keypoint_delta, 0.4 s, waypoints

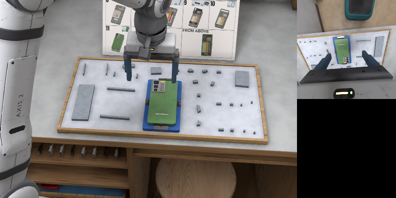R -1 735 785, 0 100 0, -100 0 8, 100. Base. Camera 912, -1 72 69, 100 1 0

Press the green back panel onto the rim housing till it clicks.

done
